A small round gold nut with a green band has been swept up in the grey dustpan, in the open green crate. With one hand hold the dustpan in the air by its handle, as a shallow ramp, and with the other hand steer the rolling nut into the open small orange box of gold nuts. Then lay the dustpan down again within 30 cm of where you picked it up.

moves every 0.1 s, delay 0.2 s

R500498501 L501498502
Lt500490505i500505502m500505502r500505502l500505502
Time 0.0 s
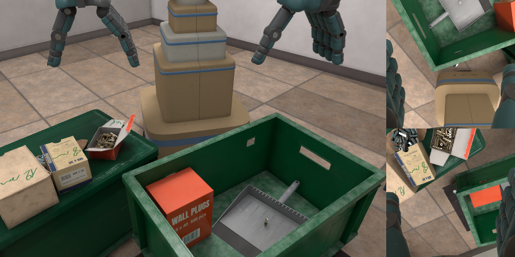C533 R439560426500600500597500523157t500404681i543593684m514593684r486593684l457593684e413523500 L563560431500600500403500477156t500597680i543407683m514407683r486407683l457407683e566513513

Lt500459513i500517507m500517507r500517507l500517507
Lt500416511i500553513m500553513r500553513l500553513
Lt500382491i500567510m500567510r500567510l500567510
Lt500388474i500560505m500560505r500560505l500560505
Li500538499m500538499r500538499l500538499
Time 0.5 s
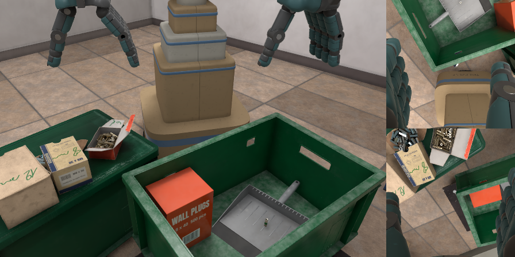C533 R439560426500600500597500523157t500404681i543593684m514593684r486593684l457593684e413523500 L564560431500600500403500477090t500553694i543437694m514437694r486437694l457437694e566513513

Li500508500m500508500r500508500l500508500
Lt500475486i500507498m500504499r500504499l500507498
Lt500484490i500513491m500512491r500512491l500513491
Lt500499495i500519472m500518473r500518473l500519472
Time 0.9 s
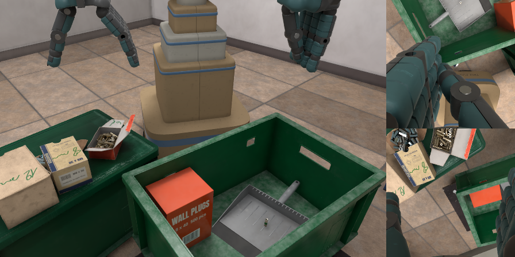C533 R439560426500600500597500523157t500404681i543593684m514593684r486593684l457593684e413523500 L564560431500600500403500477000t500486684i543473697m514473697r486473697l457473697e566513513

Lt500513496i500519454m500518455r500518455l500520454
Lt500516497i500516455m500515456r500515456l500516455
Lt500521501i500521462m500519467r500519467l500521462
Lt500520506i500520474m500515479r500515479l500520474
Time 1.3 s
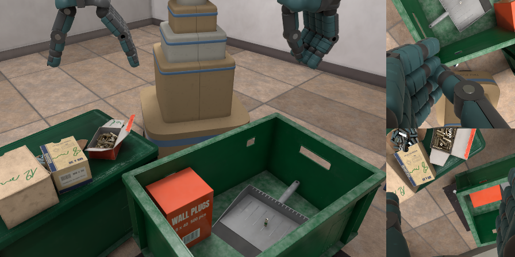C533 R439560426500600500597500523157t500404681i543593684m514593684r486593684l457593684e413523500 L564560431500600500403500477000t500480675i543470678m514469678r486469678l457470678e566513513

Lm500502494r500502494
Lt500506500i500502494m500500495r500500495l500502494
Lt500509498
Lt500509498m500501497r500501497
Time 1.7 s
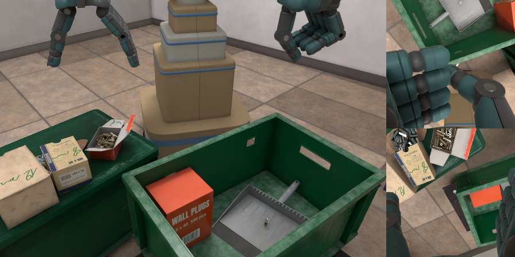C533 R439560426500600500597500523157t500404681i543593684m514593684r486593684l457593684e413523500 L564560431500600500403500477000t500500679i543488649m514488649r486488649l457488649e566513513

Lt500508498
Lt500511500
Lt500513501
Lt500514502i500501500l500501500
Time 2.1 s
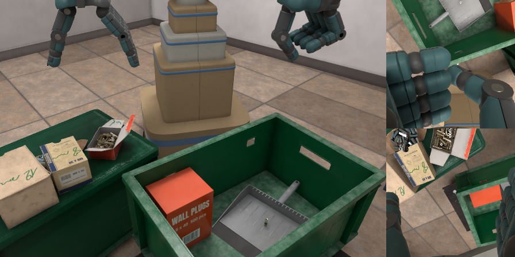C533 R439560426500600500597500523157t500404681i543593684m514593684r486593684l457593684e413523500 L564560431500600500403500477000t500508677i543490645m514490645r486490645l457490645e566513513

Lt500514502m500501500r500501500
Lt500514502
Lt500514502
Lt500514501
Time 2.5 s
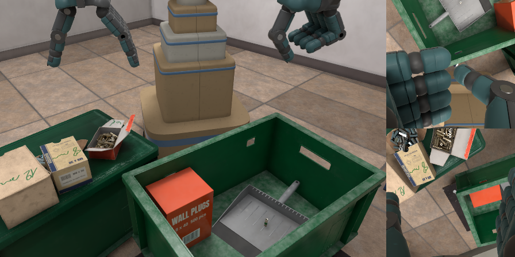C533 R439560426500600500597500523157t500404681i543593684m514593684r486593684l457593684e413523500 L564560431500600500403500477006t500522679i543490645m514490645r486490645l457490645e566513513

Lt500514501
Lt500512500
hold
hold
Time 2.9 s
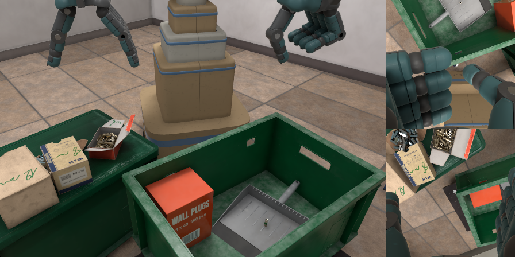C533 R439560426500600500597500523157t500404681i543593684m514593684r486593684l457593684e413523500 L564560431500600500403500477020t500536680i543490645m514490645r486490645l457490645e566513513

Lt500503500
L500497503
hold
hold
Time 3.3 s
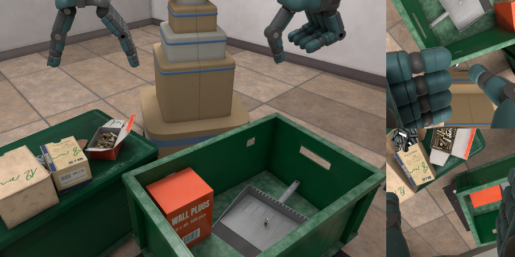C533 R439560426500600500597500523157t500404681i543593684m514593684r486593684l457593684e413523500 L564560431500600500403500477026t500542680i543490645m514490645r486490645l457490645e566513513

hold
R501497502500500499500 L501500501500502500500
R502497502500500498500 L502503500500504500500
R502496502500500497500 L503507499499506499500
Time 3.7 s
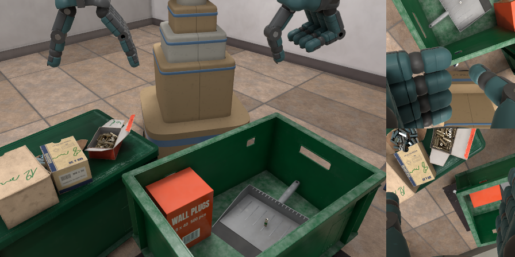C533 R439560426500600500597500523157t500404681i543593684m514593684r486593684l457593684e413523500 L563559431500600500403500477026t500542680i543490645m514490645r486490645l457490645e566513513

R502494503500500495500 L504510498499509499500
R503492504501501493500 L504515497500512498500
R503491504501501491500 L505518496499514498500
R505489505501501489500 L506520496499516498500
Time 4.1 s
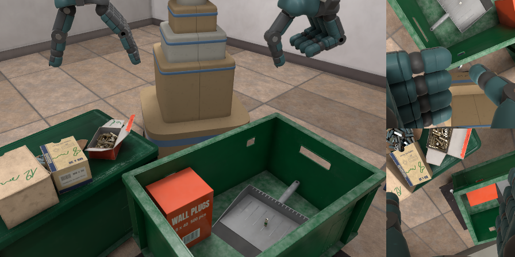C533 R440559427506600500597494523157t500404681i543593684m514593684r486593684l457593684e409522500 L565564430501600499401501488026t500542680i543490645m514490645r486490645l457490645e566513513

R505486507502501488500 L507521496499517498500
R506483508502501488500 L506521495498517497500
R506481508503501487500 L506521495498517497500
R506479509503501487500 L506521495498517498500
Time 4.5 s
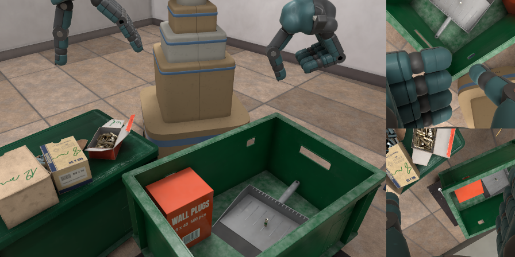C533 R442554429522597503595478521157t500404681i543593684m514593684r486593684l457593684e401518501 L567574428505600498401505513026t500542680i543490645m514490645r486490645l457490645e565513512

R506477510504502487500 L506521495498517498500
R506476511504502487500 L506521496499518498500
R506476511504502488500 L506521497499518497500
R505477510503501489500 L506519497498516497500
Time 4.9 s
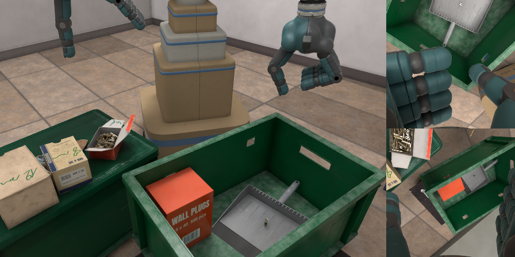C533 R445545433541591507590459517157t500404681i543593684m514593684r486593684l457593684e393512503 L570584424507600496408509538026t500542680i543490645m514490645r486490645l457490645e565511511

R505478509503501490500 L506518497498515498500
R504481508503501492500 L505515498499513499500
R503484507503501494500 L504511499499510499500
R502488505502501496500 L503504502499506499500
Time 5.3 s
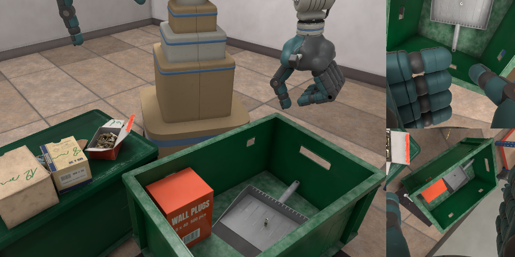C533 R448536437554583510582445513157t500404681i543593684m514593684r486593684l457593684e387508505 L573593422510599493420512559026t500542680i543490645m514490645r486490645l457490645e564505507

R501492504501500497500 L502499505499503499500
hold
hold
R501498501
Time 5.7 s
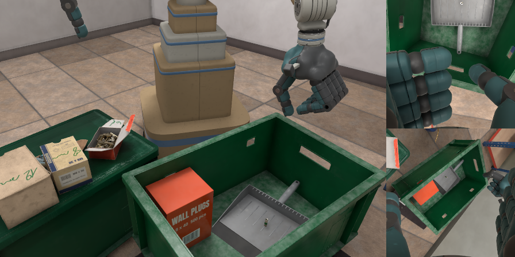C533 R448532438559580512579440511157t500404681i543593684m514593684r486593684l457593684e385507505 L574596421510599492426513566026t500542680i543490645m514490645r486490645l457490645e564502505

hold
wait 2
R500497502
R501496502
hold
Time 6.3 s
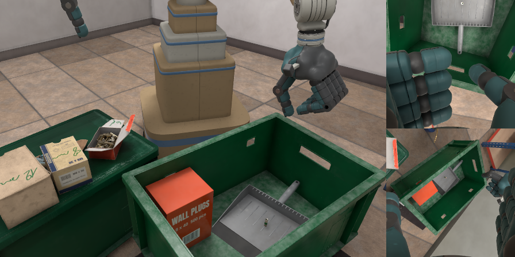C533 R448532438559580512579440511157t500404681i543593684m514593684r486593684l457593684e385506505 L573597421510599492426513565026t500542680i543490645m514490645r486490645l457490645e564502506

hold
R500498502
hold
L500497506
R501502501e506506495 L500500505e498493494
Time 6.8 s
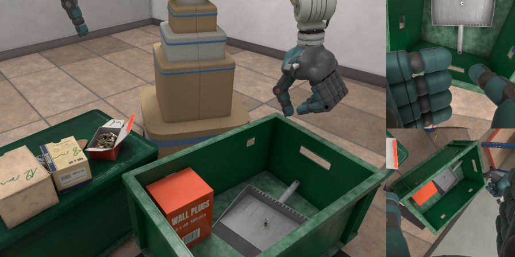C533 R449532438559580512579440511157t500404681i543593684m514593684r486593684l457593684e385506505 L573597421510599492426513565026t500542680i543490645m514490645r486490645l457490645e564502506

R501507501e505510495 L500505505e500507498
R500512501501500500500e504515495 L500510506e502523503
R500516501e503519495 L500516506e502531504
R501520501e502522496 L500519505e501529500
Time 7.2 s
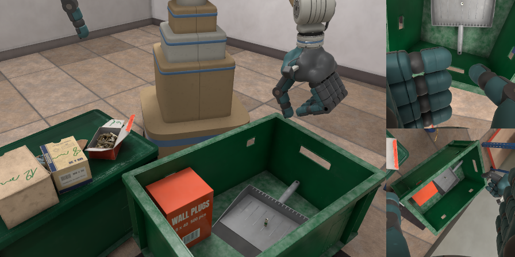C533 R449535438559580512579440511157t500404681i543593684m514593684r486593684l457593684e385510505 L573599421510599492426513565026t500542680i543490645m514490645r486490645l457490645e564508506

R501524501e502524497 L500524505e500523496
R500522501e502523497 L500521503e500520495
R500521502e501522497 L500520503e501521496
R500520502e501522496 L501519504e501524497
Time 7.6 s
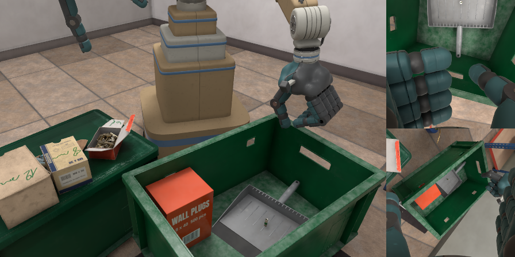C533 R449545438559580513579440510157t500404681i543593684m514593684r486593684l457593684e384518505 L573610422510599492426513565026t500542680i543490645m514490645r486490645l457490645e565522508

R500517501e501520496 L501518504e501524498
R500516501e500519495 L500515502e501523497
R501517502e501520495 L500517502e501522496
R500518502e500521495 L500519503e501523496
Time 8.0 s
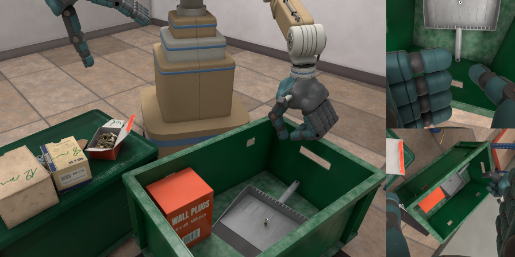C533 R449554438559580513579440510157t500404681i543593684m514593684r486593684l457593684e382526505 L573619422510599492425513565026t500542680i543490645m514490645r486490645l457490645e566535509

R500519501e500521496 L500519503e501523496
R500519501e501521496 L500517502e501522496
R500518501e501520495 L501517502e501521495
R500516501e500519495 L501517502e501521495
